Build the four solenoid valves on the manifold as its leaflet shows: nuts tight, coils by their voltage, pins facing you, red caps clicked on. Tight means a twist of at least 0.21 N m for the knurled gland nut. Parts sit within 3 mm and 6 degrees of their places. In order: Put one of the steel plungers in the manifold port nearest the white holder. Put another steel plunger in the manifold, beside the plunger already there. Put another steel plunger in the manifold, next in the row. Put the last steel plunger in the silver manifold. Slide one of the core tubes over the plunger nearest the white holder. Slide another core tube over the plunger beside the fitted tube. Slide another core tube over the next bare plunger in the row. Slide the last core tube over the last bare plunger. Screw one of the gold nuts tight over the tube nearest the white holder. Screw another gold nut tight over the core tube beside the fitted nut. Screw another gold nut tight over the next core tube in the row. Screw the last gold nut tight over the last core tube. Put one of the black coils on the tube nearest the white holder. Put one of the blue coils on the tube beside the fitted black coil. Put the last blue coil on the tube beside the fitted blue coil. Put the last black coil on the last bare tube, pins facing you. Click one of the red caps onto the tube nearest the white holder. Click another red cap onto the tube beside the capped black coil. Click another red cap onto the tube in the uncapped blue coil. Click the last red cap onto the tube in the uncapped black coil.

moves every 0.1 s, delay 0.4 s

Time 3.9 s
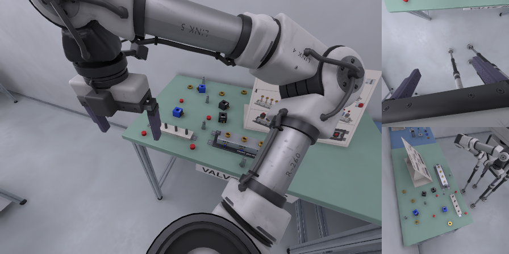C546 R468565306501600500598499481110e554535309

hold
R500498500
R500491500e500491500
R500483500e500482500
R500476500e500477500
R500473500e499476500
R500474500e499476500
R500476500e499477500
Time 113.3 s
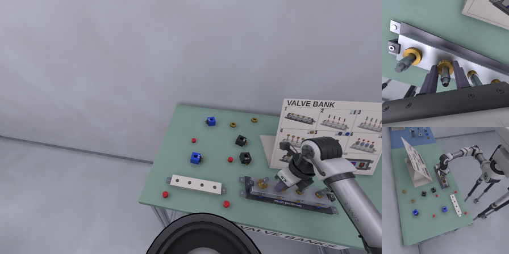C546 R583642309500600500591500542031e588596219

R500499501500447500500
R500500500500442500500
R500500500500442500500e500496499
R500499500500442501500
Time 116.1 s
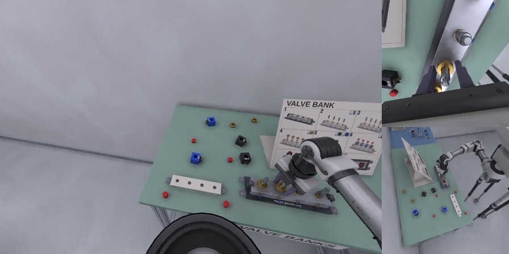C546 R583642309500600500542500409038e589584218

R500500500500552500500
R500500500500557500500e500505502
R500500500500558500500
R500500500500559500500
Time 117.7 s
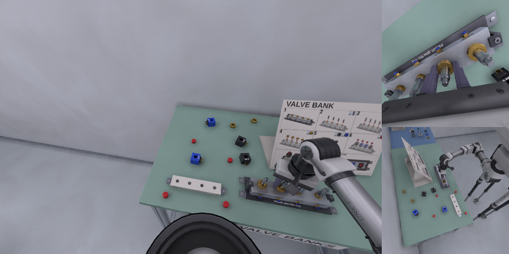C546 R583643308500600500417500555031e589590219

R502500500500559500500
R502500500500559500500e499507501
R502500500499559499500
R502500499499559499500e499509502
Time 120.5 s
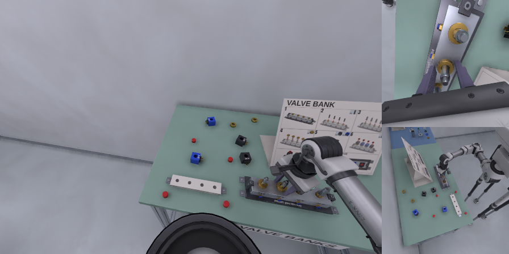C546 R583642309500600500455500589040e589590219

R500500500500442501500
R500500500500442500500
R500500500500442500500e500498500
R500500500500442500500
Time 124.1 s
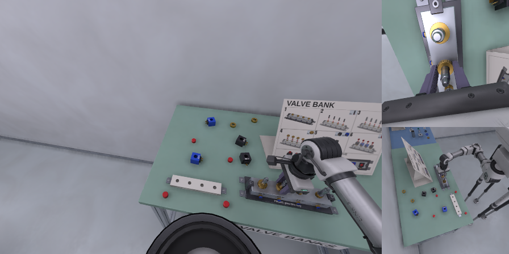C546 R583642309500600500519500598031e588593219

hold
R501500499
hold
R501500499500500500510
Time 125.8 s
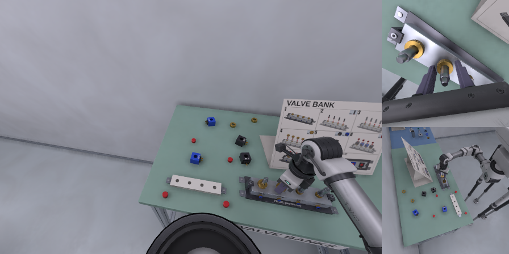C546 R583642309500600500573500569040e588595219

R500500500501441500500
R500499500500442500500e500497500
R500500500500442500500
R500500501500442500500
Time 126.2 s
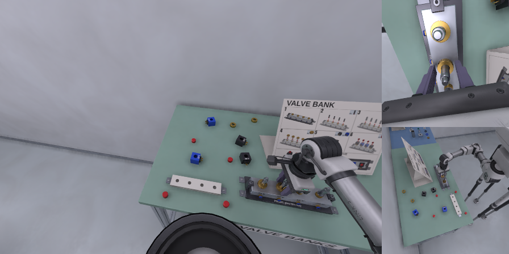C546 R583642309500600499497501600040e589591219

R500500500500442500500
R500500500500441500500
R500500500500441500500e500498498
R500500500500442500500
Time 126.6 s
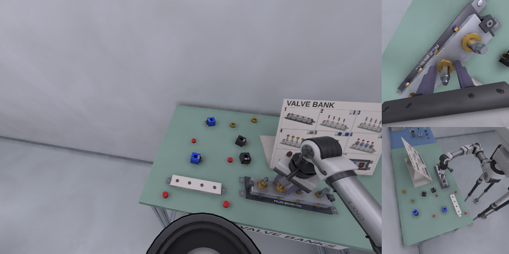C546 R583642309500600500422500563040e589590219

R501500500500442501500
R501500500500442501500
R500500500500442500500e500499500
R499500500500442500500
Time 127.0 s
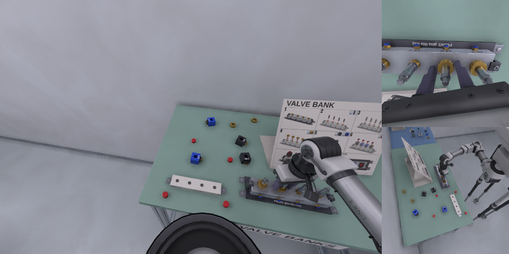C546 R583642309500600500402500482040e589587219

R500500500500441500500
R500500500500441500500
R500500500500446500480e500499500
R500500500500466500500
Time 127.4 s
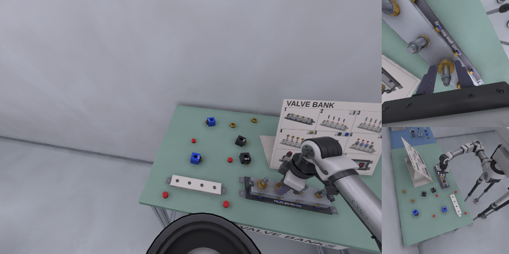C546 R583643309500600500449500414040e589585219

R500500500500487500500
hold
hold
hold
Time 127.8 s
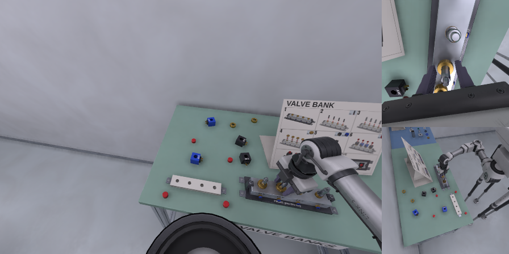C546 R583643309500600500530500405040e589584219

R500499500500504500500
R500500500500522500500
R500500500500542500500
R500500500500552500500
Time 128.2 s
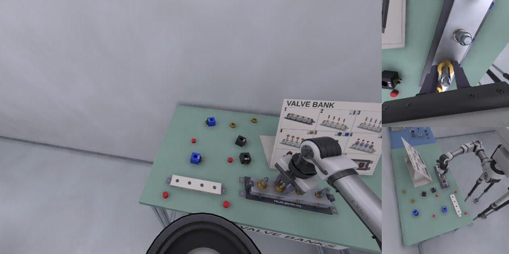C546 R583643309500600500541500409031e589584218

R500500500500554500500
R500500500500554500500e500504500
R500500500500554500500
R500500501500554500500
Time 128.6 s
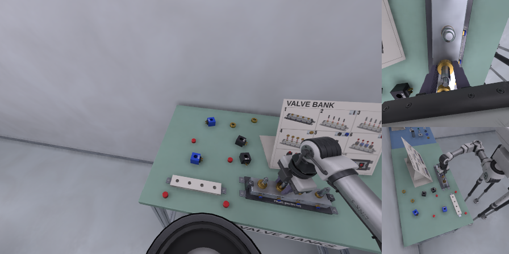C546 R583643309500600500501500400031e589584219

R500500501500554500500e500504502
R500500501500554500500
R501500501500554500500e500505502
R501500501500554500500
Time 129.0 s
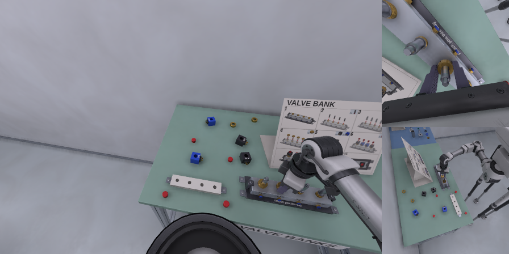C546 R583642308500600500429500429031e589585218

R501500501500554500500e499507500
R501500501500554500500
R501500501500554499500
R501500501500554499500
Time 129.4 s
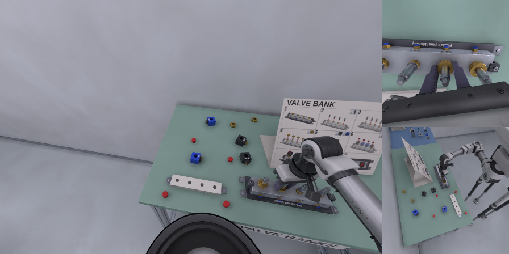C546 R583642308500600500400500500031e589586219

R502500501500554499500
R502500501500554499500e500507501
R502500500500551499500
R502500500500532499500
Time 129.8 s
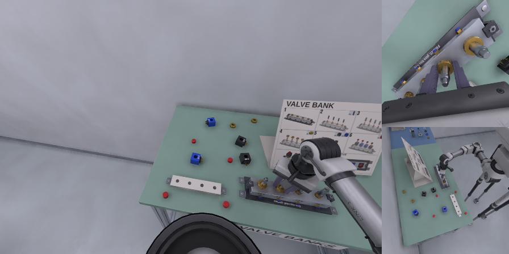C546 R583643309500600500430500571031e589590219

R502500500500512499500
hold
hold
R502500500499518500500
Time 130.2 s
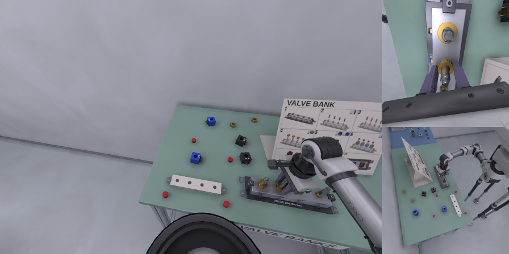C546 R583642309500600500496500600031e589591219

R502500500499536500500
R502500500499543499500e500505501
R502500500500541499500
R501500500500527500500
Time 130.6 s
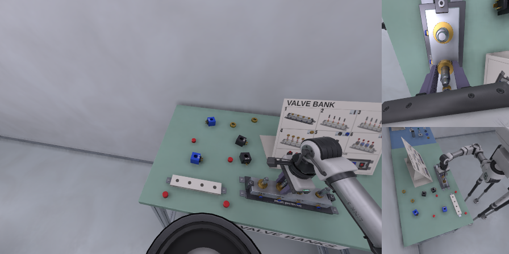C546 R583642309500600500503500600031e589592219

R500500500500511500500
hold
hold
R500500501500508500500
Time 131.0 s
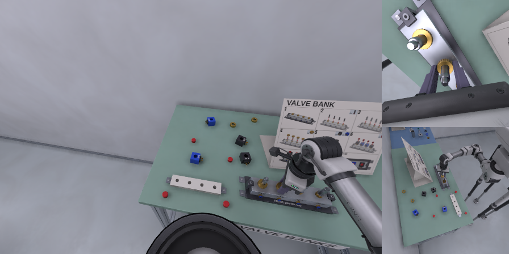C546 R583642309500600500557500582031e588593219

R500500501500516500500
R500500500500513500500
hold
hold
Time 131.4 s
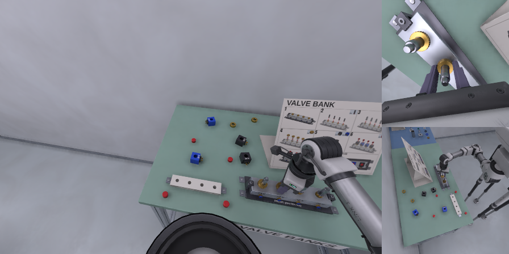C546 R583642309500600500562500579030e588593219

R501500500500510500500
R501500500500518500500
R500500500500514500500
hold
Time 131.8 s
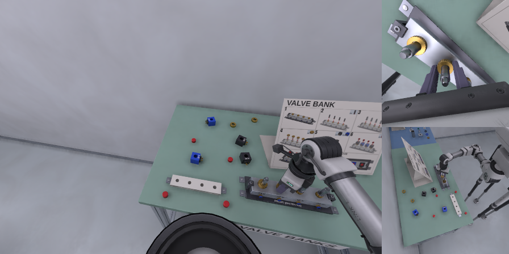C546 R583642309500600500571500570030e588594219

hold
R500500501500502500515
hold
hold
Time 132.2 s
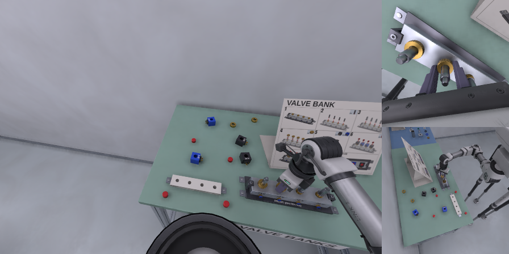C546 R583642309500600500581500558031e588594219

hold
hold
hold
hold
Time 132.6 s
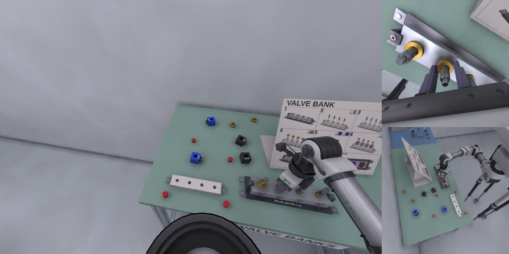C546 R583642309500600500582500557040e588594219

R500485500
R500469500500500500508e504470499
R499462501500499500500e504459499
R497463505500496500500e504455505
R487470523500485500500e507464524
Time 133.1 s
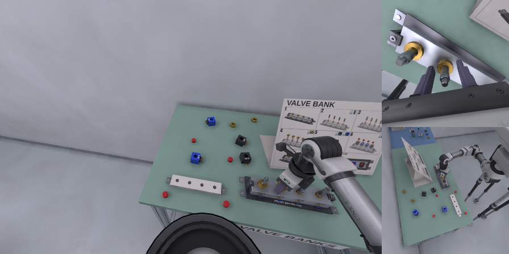C546 R583642309500600500582500557046e588594219

R475480540499474499500e511479547
R467490551499467499500e511493560
R466498554499465499500
R467506554500464499500
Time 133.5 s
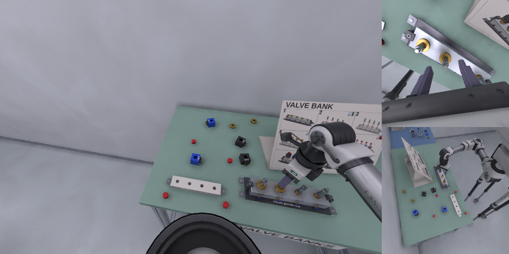C546 R582628311500600500580500561054e590581220

R468508555500464499500
R470511556500464499500
R473513557500464499500
R478514558501464499500
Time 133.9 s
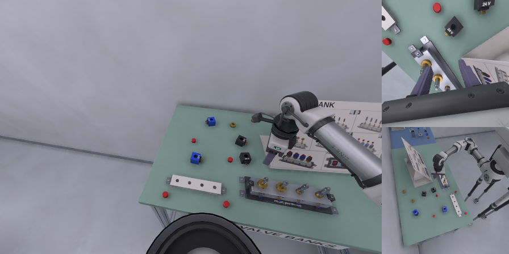C546 R568623332502600498542501591054e594574243

R485516560501464500500
R493517561501463501500
R501519561500463502500
R508520560500464502500
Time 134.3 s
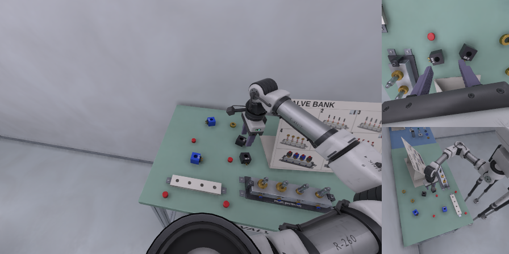C546 R556628356504600499490501599054e591575270

R512519557500466502500
R512517547500471501500
R510514536500478501500
R507508520500488500500
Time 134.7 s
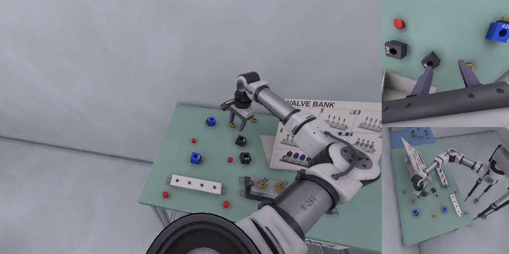C546 R554634382502600500440501580054e582578293

hold
hold
hold
hold
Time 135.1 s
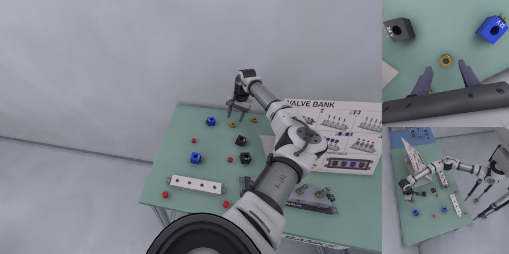C546 R558640400500600499414500551054e570581310

hold
R501514500
R501527499
R500533499
R500528499
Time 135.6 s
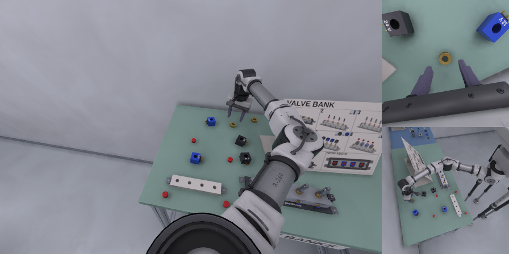C546 R558641401500600500414500551054e568581311

R500517499
hold
hold
R500500500500500500466
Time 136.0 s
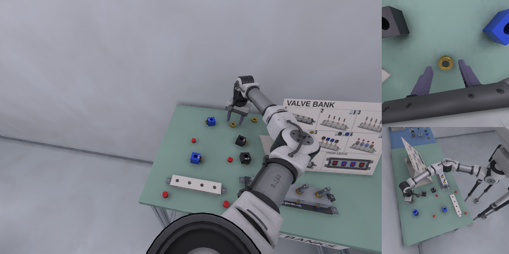C546 R558650401500600500414500551054e568586311

hold
hold
hold
hold
hold
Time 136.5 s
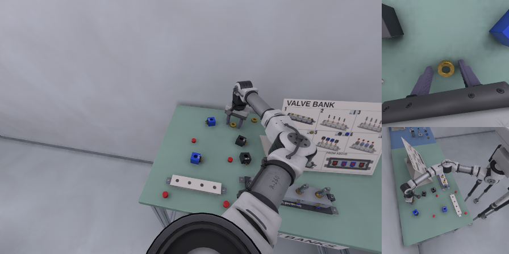C546 R559654400500600500414500551054e568588311

hold
hold
hold
hold
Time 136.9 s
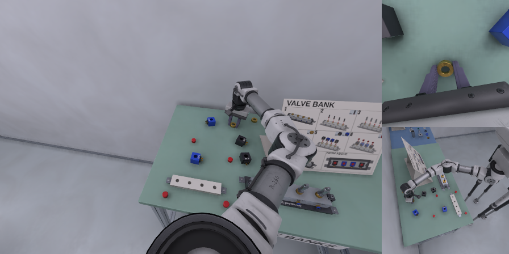C546 R559654400500600500414500551031e568588311

R498483493500492500500
R496466484500482500500
R494457470501469501500e524484475
R491460458500458501500
R493465449500453501500
R496471444499453501500
R501475441499454500500
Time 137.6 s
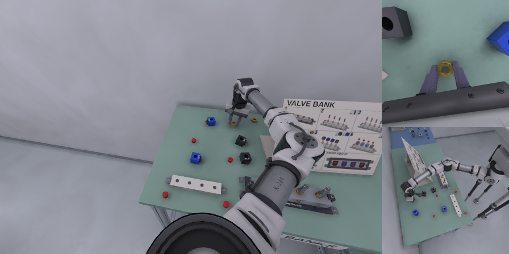C546 R558647397501600500408501540031e571584308

R505478440499454501500
R512480440499454501500
R518482441500454501500
R525484443500454500500e512501443
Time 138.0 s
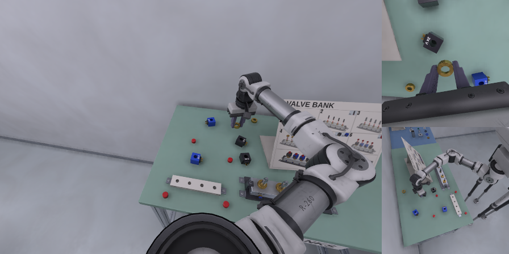C546 R555633377501600501403501477031e583579291

R531486446499455500500
R537489450499454500500e504492440
R542491452499454501500e499485442
R545494453499454500500
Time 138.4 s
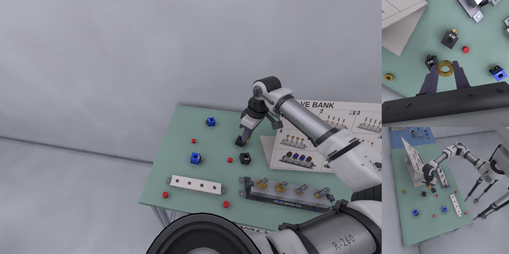C546 R559625352500600501438501421031e592575268

R546498455500455500500
R545505458500456500500
R542513459500459500500
R534518467499467500500
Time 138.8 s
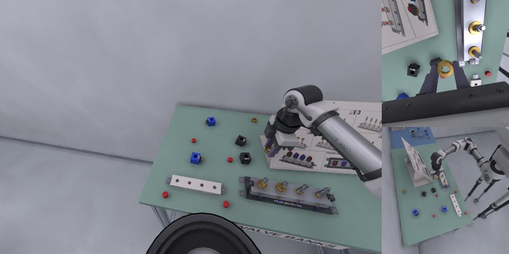C546 R574619330500600500501500400031e594572243

R524518476499477500500
R512512488500488499500
R504504496500496499500
hold
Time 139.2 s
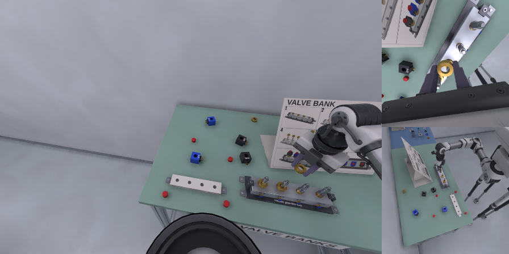C546 R593620312500600501560501420031e591576223

hold
R499502500
R498505500
R498510500
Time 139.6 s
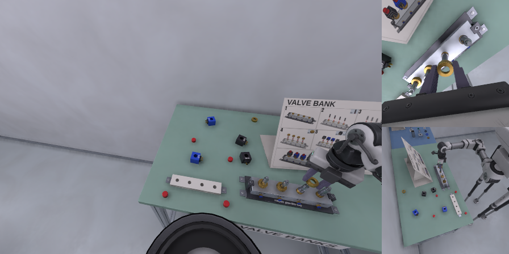C546 R599625306500600500576500435031e589580217

R499515501
R500518500
R500517500
R500510500
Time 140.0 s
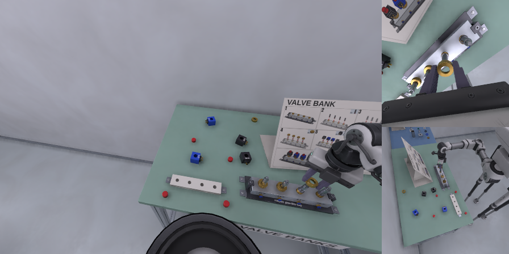C546 R599626306500600500576500435031e589580217

hold
hold
hold
R500505500500488500500
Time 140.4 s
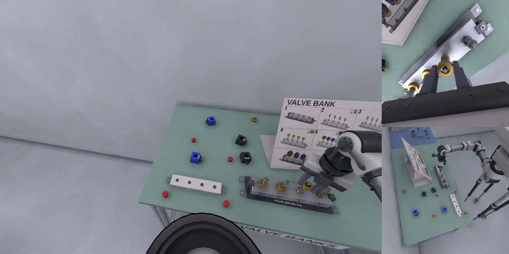C546 R599633306500600500576500435031e588583216

R501511500500475500500
R501513500500471500500
R500512500500474500500
R500511500500484500500
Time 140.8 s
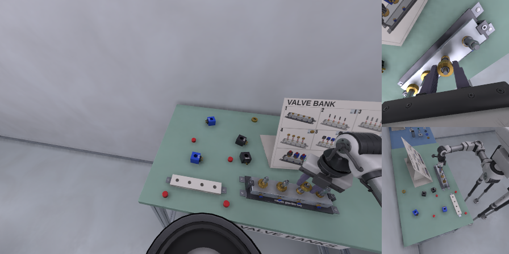C546 R599634306500600500577500436031e588584216

R500509500500498500500
R500505499500523500500e499507501
R500501500500547500500e499507500
R500500500500558500500
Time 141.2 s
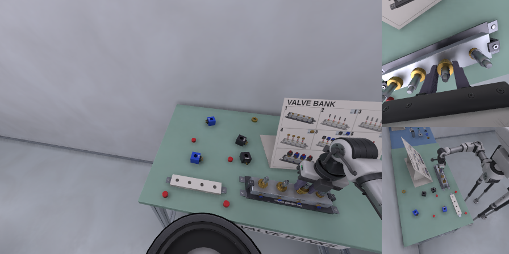C546 R599640306500600500595500470031e588585216

R500500500500560500500
R500501500500561500500e499508500
R500501500500561500500
R500501501500560500500
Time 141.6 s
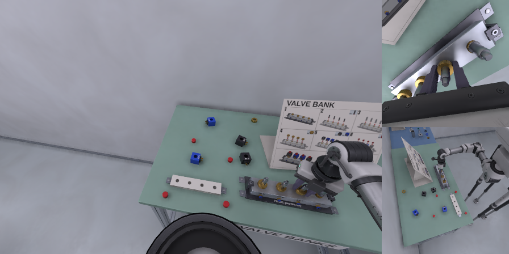C546 R599642306500600500574500433030e588589216

R500501501499560500500e500507503
R500501501499560500500
R500501501500560500500
R500501501500561500500
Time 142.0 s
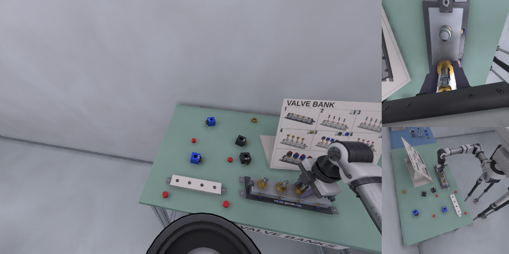C546 R599642306500600500495500400030e588591216

R500500502500561500500e501494500
R500500502500560499500
R501500502500560499500
R501500501500560500500
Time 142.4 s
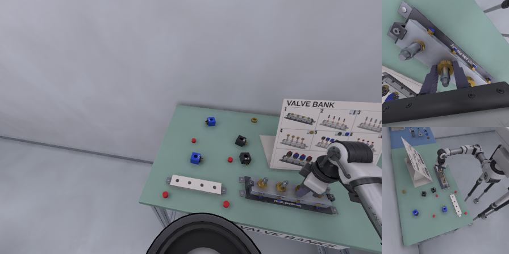C546 R599642306500600500420500440030e588594217

R501501501500561500500
R501501501500561499500
R501501501500560499500e500498499
R502500501500560499500e501492498
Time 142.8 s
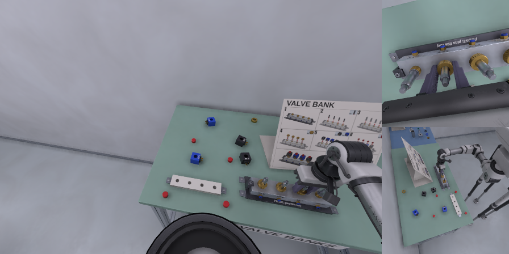C546 R599642306500600500403500525030e588593217

R502501501500561500500
R502501500499561500500
R502501500499560499500
R501501500499560499500
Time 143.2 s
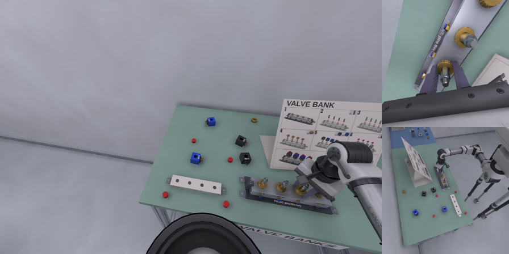C546 R599643306500600500458500591030e587595217

R501501500499561499500
R501501500499561500500e499510502
R501501499499556500500
R501501499499536500500
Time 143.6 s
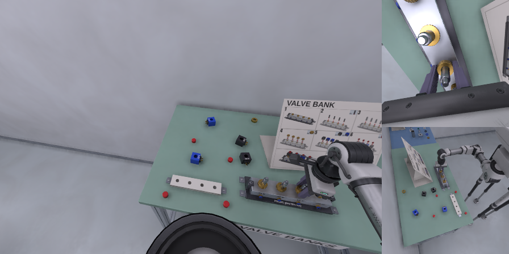C546 R599642306500600500543500590030e587594217

hold
hold
hold
R501501499500500500510
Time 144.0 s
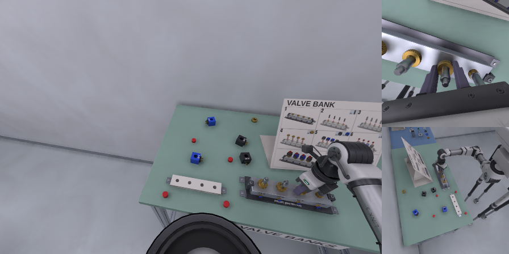C546 R599642306500600500596500529030e587598217

hold
R501501499499500500500
hold
hold
hold
